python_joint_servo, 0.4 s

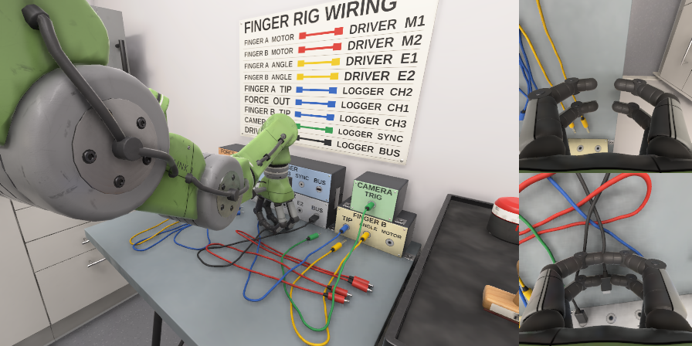R joints -17 21 26 55 135 126 73, 572 -46 12, 0 0 -100, 18 98 0, 0, tips 18 -7 129, 18 3 129, -18 14 129, -18 -13 129. L joints 16 -17 66 61 125 141 18, 466 311 60, 0 0 -100, 1 100 0, 21, tips 18 18 131, 18 -19 130, -18 -18 131, -18 18 131. Torso joints 722. Base. Camera 86 -402 370, 73 61 -32, 65 -76 1
right.servo_j([-0.298, 0.359, 0.447, 0.962, 2.364, 2.203, 1.274])
right.gripper.move(0.000)
right.move_thumb(0.018, -0.007, 0.129)
right.move_index(0.018, 0.003, 0.129)
right.move_middle(-0.018, 0.014, 0.129)
right.move_ring(-0.018, -0.013, 0.129)
left.servo_j([0.285, -0.305, 1.160, 1.057, 2.182, 2.464, 0.321])
left.gripper.move(0.021)
left.move_thumb(0.018, 0.018, 0.131)
left.move_index(0.018, -0.019, 0.130)
left.move_middle(-0.018, -0.018, 0.131)
left.move_ring(-0.018, 0.018, 0.131)
torso.move(0.722)
base.move(0.000, 0.000, 0.000)

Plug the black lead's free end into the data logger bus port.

right.servo_j([-0.210, 0.273, 0.712, 0.950, 2.161, 2.496, 0.860])
right.move_thumb(0.018, 0.008, 0.118)
right.move_index(0.018, -0.020, 0.109)
right.move_middle(-0.018, -0.012, 0.112)
right.move_ring(-0.018, 0.012, 0.112)
left.move_index(0.018, -0.018, 0.130)
